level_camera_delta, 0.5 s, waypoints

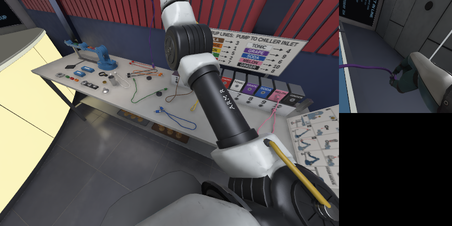R -87 -171 721, -8 -10 99, -74 -66 -12, 2, tips 15 34 124, 16 57 125, 7 45 63, -10 43 56, -22 42 51. Base. Head -25 48. Camera 600, 1 76 64, 100 -1 0

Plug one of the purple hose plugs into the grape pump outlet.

R498499497500500500498t505533484i507468482m500500500r500500500l500500500 B500500500
